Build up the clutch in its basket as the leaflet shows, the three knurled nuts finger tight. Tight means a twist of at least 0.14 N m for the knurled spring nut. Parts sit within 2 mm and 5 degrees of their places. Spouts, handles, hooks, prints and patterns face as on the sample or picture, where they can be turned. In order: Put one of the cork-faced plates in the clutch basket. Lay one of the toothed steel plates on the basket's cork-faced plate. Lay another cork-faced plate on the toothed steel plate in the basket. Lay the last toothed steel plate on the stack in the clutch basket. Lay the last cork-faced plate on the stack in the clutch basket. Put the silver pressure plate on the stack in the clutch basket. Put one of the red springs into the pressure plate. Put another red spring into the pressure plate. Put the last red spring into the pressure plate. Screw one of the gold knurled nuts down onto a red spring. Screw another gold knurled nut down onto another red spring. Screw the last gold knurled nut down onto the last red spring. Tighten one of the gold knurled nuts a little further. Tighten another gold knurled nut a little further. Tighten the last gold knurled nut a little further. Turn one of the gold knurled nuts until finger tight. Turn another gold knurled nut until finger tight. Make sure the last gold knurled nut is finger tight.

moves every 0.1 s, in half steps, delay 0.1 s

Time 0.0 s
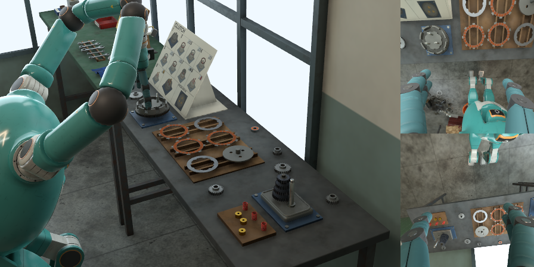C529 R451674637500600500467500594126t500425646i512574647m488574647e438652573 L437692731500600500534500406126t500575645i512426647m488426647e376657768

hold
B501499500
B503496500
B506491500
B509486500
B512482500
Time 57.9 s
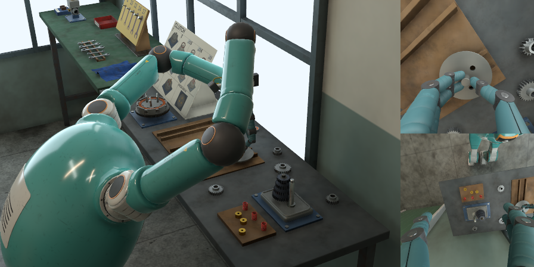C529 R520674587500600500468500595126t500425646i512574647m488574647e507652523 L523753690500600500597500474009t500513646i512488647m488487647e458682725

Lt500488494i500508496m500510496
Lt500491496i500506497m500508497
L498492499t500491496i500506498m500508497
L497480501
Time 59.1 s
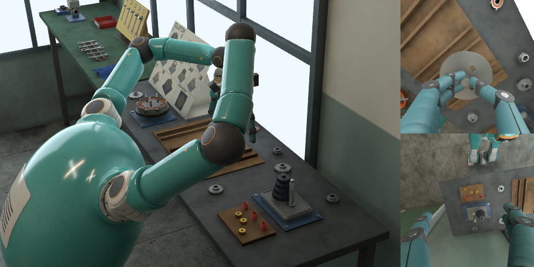C529 R520674587500600501468499595126t500425646i512574647m488574647e507652523 L507731707500600499595500470006t500511645i512489646m488488647e437676734

L433476572502510501500
L429490574500510500500
L428496576500510500500
L428498576502512501500
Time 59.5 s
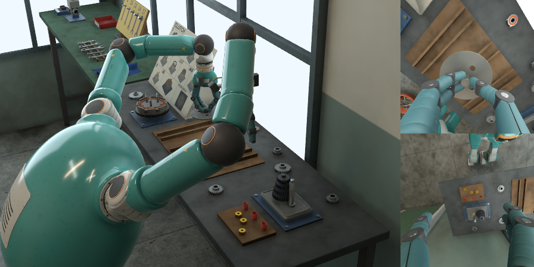C529 R521674587500600501468499595126t500425646i512574647m488574647e507652523 L494727721501600500593499463005t500511645i512489646m488488647e424679737

L431500575501512503500
L431500575499510502500
L431500575500510500500
L428500576500510500500
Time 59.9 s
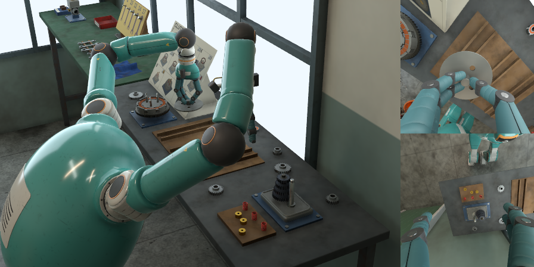C529 R521674587500600500468499595126t500425646i512574647m488574647e507652523 L478727738500600499590499455005t500511645i512489646m488488647e407683739

L428500576502510501500
L429500574502512501500e448520493
L429500574500512500500e453526493
L431498575500510500500
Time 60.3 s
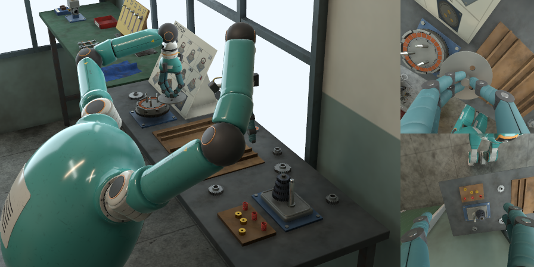C529 R520674587500600500468499595126t500425646i512574647m488574647e507652523 L462727754500600500585500448005t500511645i512489646m488488647e393687738

L431500575502508501500
L433502572502506501500
L442506559
L454512547
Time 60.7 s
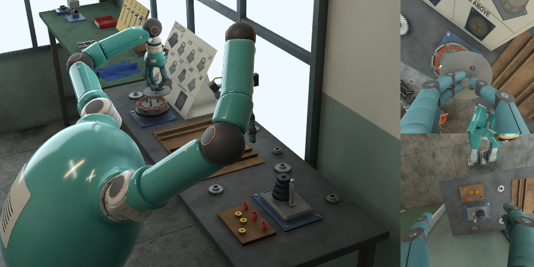C529 R520674587500600500468500595126t500425646i512574647m488574647e507652523 L446728772501600500582499443005t500511645i512489646m488488647e384691735

L474514529
L487516514
hold
L500502500
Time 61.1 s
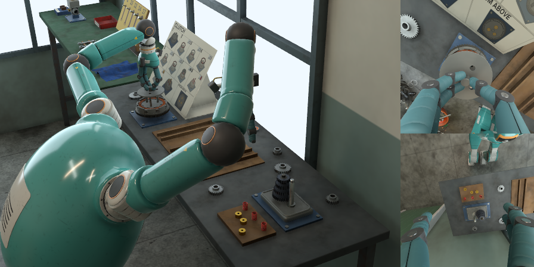C529 R520674587500600500468500595126t500425646i512574647m488574647e507652523 L442731776500600500582500443005t500511645i512489646m488488647e382691735

hold
hold
hold
L502504501500504504500
L502510501500506507500
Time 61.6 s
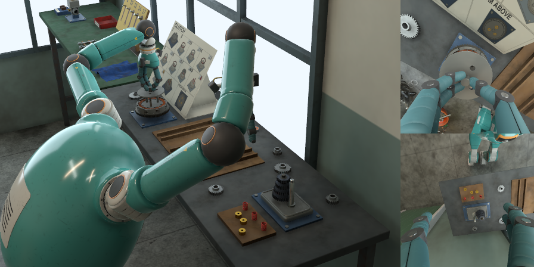C529 R520674587500600500468500595126t500425646i512574647m488574647e507652523 L442731776500600500582500443005t500511645i512489646m488488647e382691735

L502516501
L500520500
L500518500500502500500e496510500
L500512500
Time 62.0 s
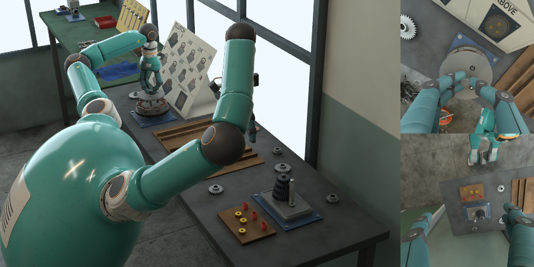C529 R520674587500600500468500595126t500425646i512574647m488574647e507651523 L442735776497600500581503441005t500511645i512489646m488488647e383691735

L501506498
hold
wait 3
L500500500
L500502500501498498500
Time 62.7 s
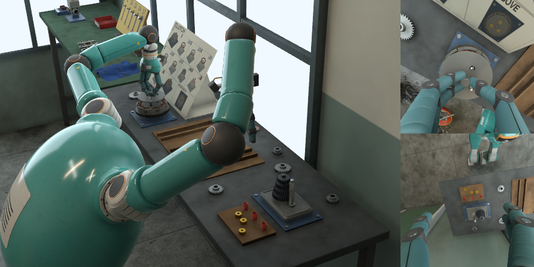C529 R520674587500600500468500595126t500425646i512574647m488574647e507651523 L442736776497600500580503441005t500511645i512489646m488488647e383692735

L500510500
L500516500
L500522500
L500524500
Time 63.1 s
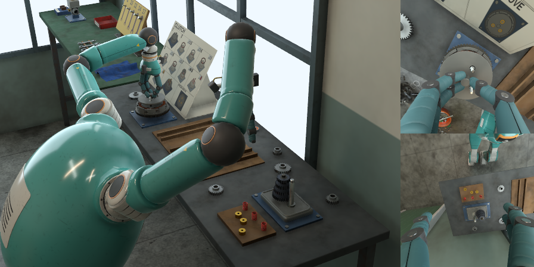C529 R520674587500600500468500595126t500425646i512574647m488574647e507651523 L442740776498600501581502441005t500511645i512489646m488488647e382692735

L500520500
L500514500
hold
hold
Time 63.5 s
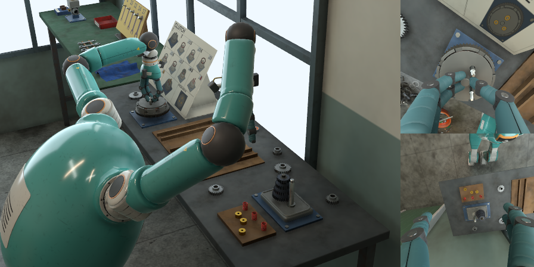C529 R520674587500600500468500595126t500425646i512574647m488574647e507651523 L442743776498600501581502441005t500511645i512489646m488488647e381692735

L502500501
hold
Lt500491496i500506497m500508496
Lt500497499i500502499m500503499
Lt500501500i500499500m500499500
Lt500502500i500498500m500498500
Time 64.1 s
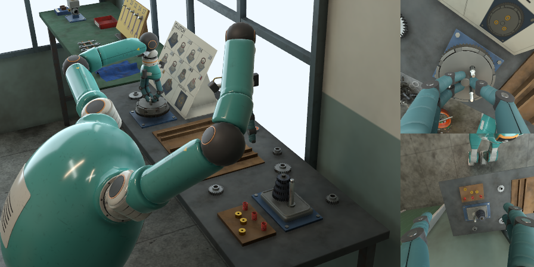C529 R520674587500600500468500595126t500425646i512574647m488574647e507651523 L442743776498600501581502441006t500512645i512489646m488488647e381692735

Lt500503500i500497500m500497500
Lt500504500i500496500m500495500
L499500502t500505500i500495500m500494500
Lt500503500m500494500
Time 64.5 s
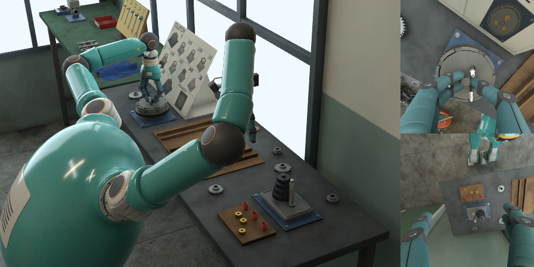C529 R520674587500600500468500595126t500425646i512574647m488574647e507651523 L442743776498600501581502441012t500515646i512486646m488486646e381692735

Li500498500m500494500
Lm500494501
hold
L499498502
L499496502m500495502
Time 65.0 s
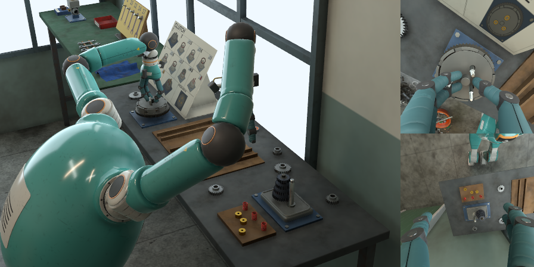C529 R520674587500600500468500595126t500425646i512574647m488574647e507651523 L442743775498600501581502441019t500518646i512482646m488482646e381692735

L499494502m500495502
L499488502
L499476502m500497501
L499466502m500499500
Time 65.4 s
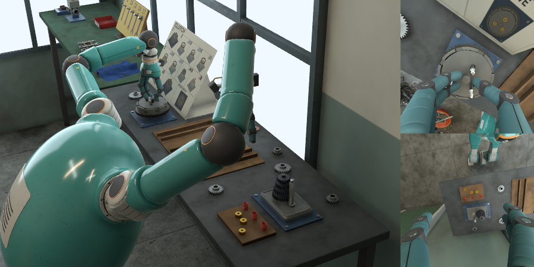C529 R520674587500600500468500595126t500425646i512574647m488574647e507651523 L442740776498600501581502441021t500518646i512482646m488479648e382692735

L500468500
L501476498m500502499
L500488500m500503499
Lm500503499
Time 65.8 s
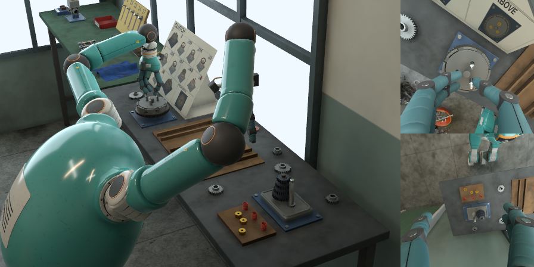C529 R520674587500600500468500595126t500425646i512574647m488574647e507651523 L442734776498600501581502441020t500518646i512482646m488479647e382691735

hold
hold
R505504491 L503492495t500502500i500499500m500499500
R508510482 L508484486m500499500
R516518465500504500500 L518484464e503504502
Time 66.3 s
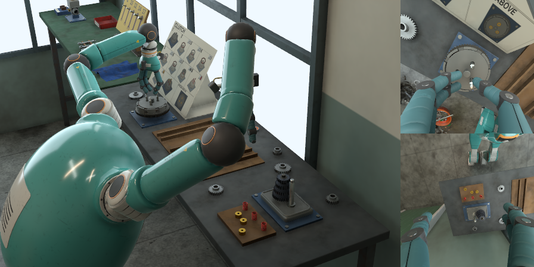C529 R521675586500600500468500595126t500425646i512574647m488574647e507653522 L443733775498600501581502441020t500519646i512482646m488481646e383691735

R524524451500510500500 L529488443e503504502
R530532436500518500500 L539492421e503502502
R534536430500524500500 L546498409e510498503
R536540426500526500500 L547500403e518494506
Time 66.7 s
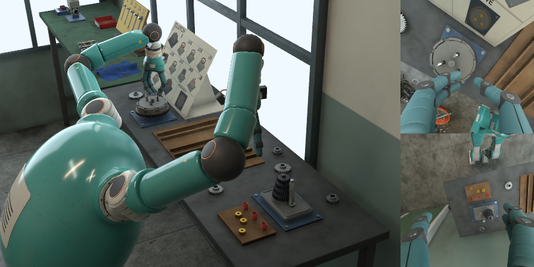C529 R526680577500600500475500597126t500425646i512574647m488574647e506657514 L448731764498600501581502441022t500520646i512481646m488481646e383691735

R535540423500528500500 L548500401500502500500e525492508
R535538423500528500500 L550500402498504499500
R537538424500528500500e477534452 L548500401498506499500
R536538426500528500500e475532455 L550500402498508499500
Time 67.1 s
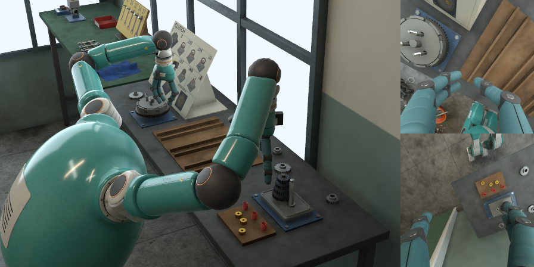C529 R533688560500600501495499600126t500425646i512574647m488574647e503666502 L459731742498600501580503440022t500520646i512481646m488481646e388690737

R534538425500528500500e477534459 L550500402498508499500
R536540426498528499500 L550500402498508499500
R537540424498528499500 L550500402498508499500
R537538424500526500500 L550500402498508499500
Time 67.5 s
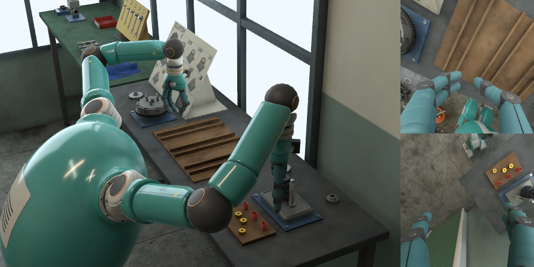C529 R541697543500600501517499599126t500425646i512574647m488574647e498673493 L470731720498600501576502435022t500520646i512481646m488481646e400685739

R535538428501526498500 L548500401498508499500
R531534435501520498500 L548500401498508499500
R525528445498512499500 L549500404498508499500e594464478
R518518462 L550500402498510499500
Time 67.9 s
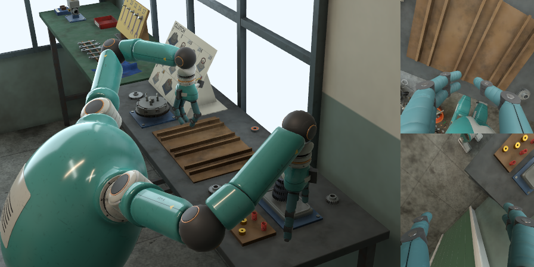C529 R549705527500600501535499594126t500425646i512574647m488574647e494680487 L481731699498600501572502431022t500520646i512481646m488481646e419678738

R510512478500502500500 L550498402498508499500
R505506491 L548500401498508499500
L548500401498508499500e592474449
R500498500 L550500402498508499500e590474441
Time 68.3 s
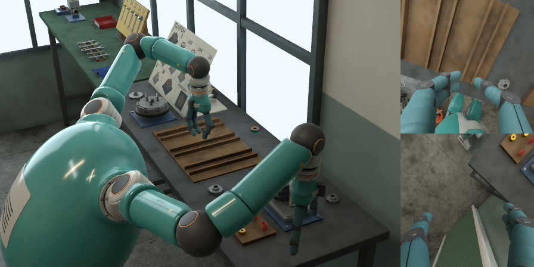C529 R551709521500600501537499593126t500425646i512574647m488574647e493681486 L492731677499600501568502426022t500520646i512481646m488481646e441672730

L550500402499508497500e587480435
L548500401498508499500e582486430
L547500403498508499500e577490424
L548498401498508499500e571494421
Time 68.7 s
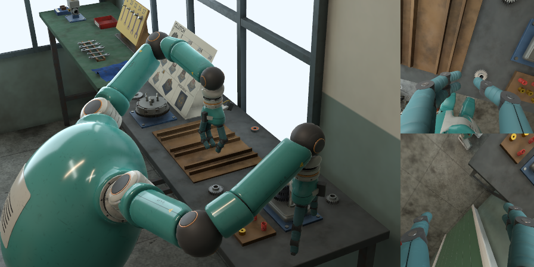C529 R551708521500600501537499593126t500425646i512574647m488574647e493681486 L503731655499600501563501422022t500520646i512481646m488481646e461667716

L550500402498508499500e565496415
L549508404499508497500
L546516404499508497500
L544530408
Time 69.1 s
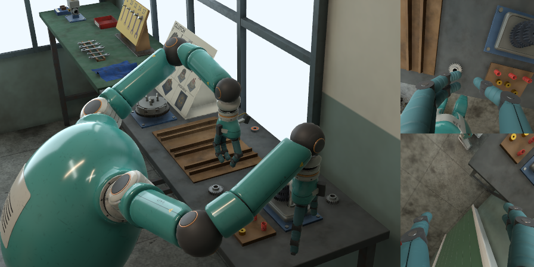C529 R551708521500600501537499593126t500425646i512574647m488574647e493681486 L515732631500600500558501418022t500520646i512481646m488481646e479667692

L542546416498502499500
L534554434
L524554454
L512542475
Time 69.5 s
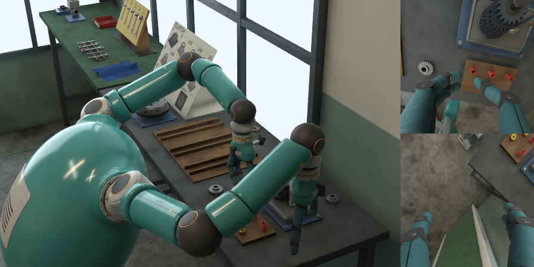C529 R551708521500600501537499593126t500425646i512574647m488574647e493681486 L523741615500600500556500417022t500520646i512481646m488481646e486673680

L506526490
L501514498
hold
L500500500
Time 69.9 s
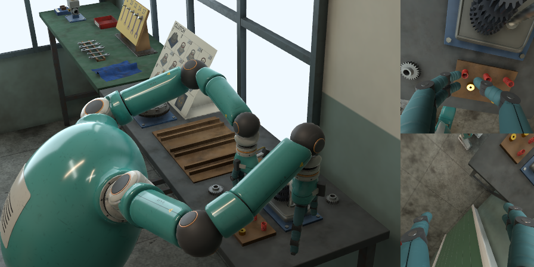C529 R551708521500600501537499593126t500425646i512574647m488574647e493681486 L525747612500600500556500417022t500520646i512481646m488481646e488677676

hold
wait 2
L499506502
L499514502
L499526502
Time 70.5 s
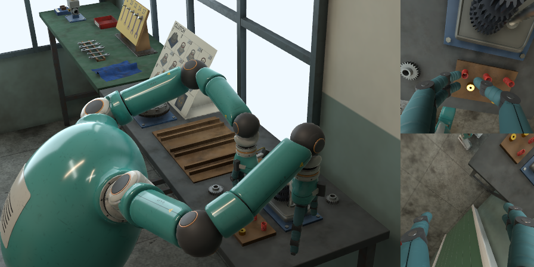C529 R551708521500600501537499593126t500425646i512574647m488574647e493681486 L525748612500600500556500417022t500520646i512481646m488481646e488677676

L497532501e504508498
L497528501
L500518500
hold
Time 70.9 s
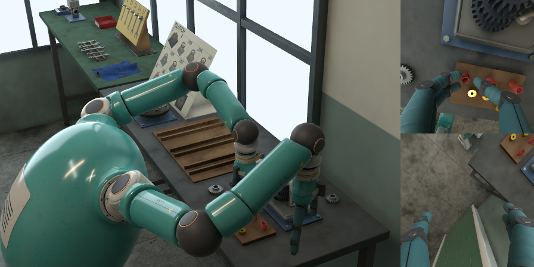C529 R551708521500600501537499593126t500425646i512574647m488574647e493681486 L524754612500600500556500417022t500520646i512481646m488481646e489679676

L500502500
hold
hold
Lt500495499i500504500m500504500
Lt500494500m500505500
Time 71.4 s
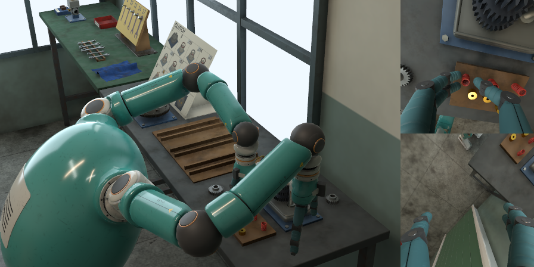C529 R551708521500600501537499593126t500425646i512574647m488574647e493681486 L524755612500600500556500417021t500519646i512482646m488481646e489679676

Li500504500
Lt500495500i500505500m500505500
Lt500495500m500505500
Lt500495500i500505500m500505500
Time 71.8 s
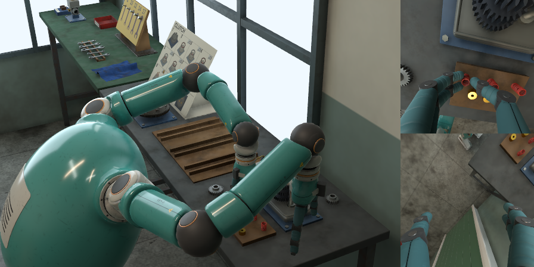C529 R551708521500600501537499593126t500425646i512574647m488574647e493681486 L524755612500600500556500417010t500513646i512487646m488486647e489679676

Lt500500499i500505500m500500499
Lt500498499i500501500m500502499
Lt500494497i500502498m500504498
hold
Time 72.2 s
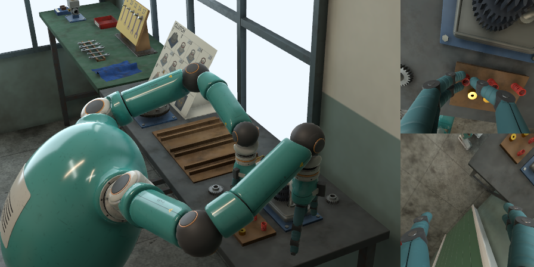C529 R551708521500600501537499593126t500425646i512574647m488574647e493681486 L524755612500600500556500417007t500512646i512489647m488487646e489679676

Lt500495498i500502499m500504499
L500492500t500496499
L499480502
L496462507
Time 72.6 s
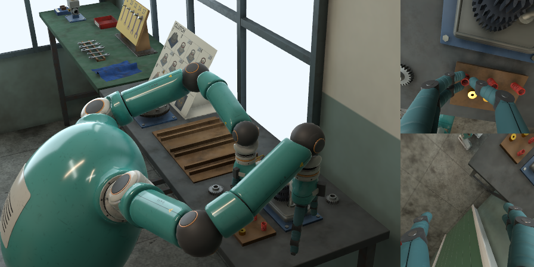C529 R551708521500600501537499593126t500425646i512574647m488574647e493681486 L524753612500600500556500417007t500511645i512488646m488487647e489678677

L493450517502502501500i500503499
L484438535
L475432555t500495498
L468434571500502500500
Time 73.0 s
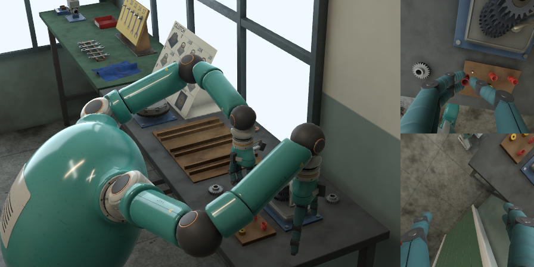C529 R551708521500600501537499593126t500425646i512574647m488574647e493681486 L521740620500600500555500417006t500511646i512489646m488487647e484671684

L464438578500504500500
L460448585500504500500m500505498e446472577
L459458590502506501500t500495498i500504498e441478577
L459474594501506503500e439492580
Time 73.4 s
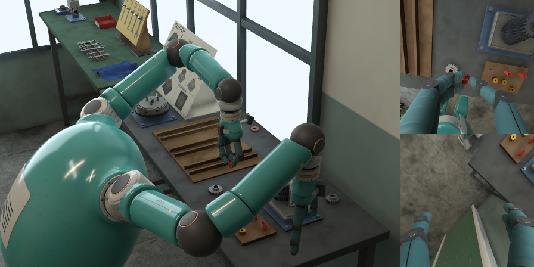C529 R551708521500600501537499593126t500425646i512574647m488574647e493681486 L514729636501600500553499415006t500511645i512489646m488487647e476666697

L458486596499508502500e438504579
L454496598502508501500i500503499e430510580
L454500598502506501500e426514575
L456500599502506501500e420516569
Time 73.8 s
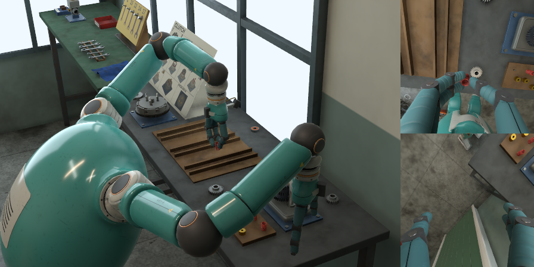C529 R551708521500600501537499593126t500425646i512574647m488574647e493681486 L504726657500600500548500412006t500511645i512489646m488488646e461666715

L457500598502508501500e417520563
L454500598502508501500e414524556
L454500598500506500500e411526550
L454500598500506500500e409526542
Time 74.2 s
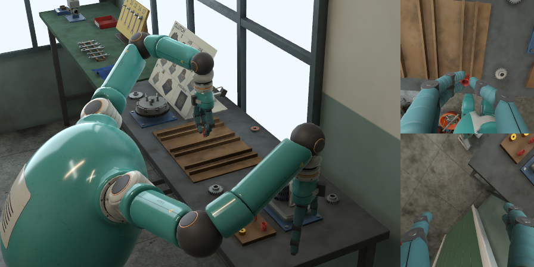C529 R551708521500600501537499593126t500425646i512574647m488574647e493681486 L494726679500600500543500410006t500511645i512489646m488488646e442671729

L457500598502508501500e411526534
L456500599501508503500e413528526
L455500597501506503500e415528520
L455500597502506501500e419526513
